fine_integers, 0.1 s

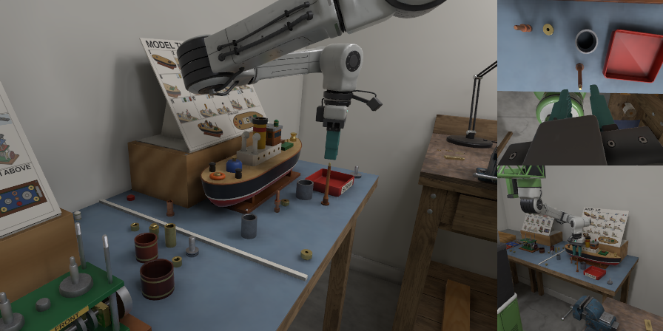R 431 -264 145, 0 0 -100, -1 -100 0, 31. Base. Camera 389 567 376, 29 -90 -32, -95 -31 3
43138,-26410,14493,31406,-181,-13,3061,0,0,0

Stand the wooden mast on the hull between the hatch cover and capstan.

43294,-26434,13914,31407,-179,-13,3061,-1,3,1
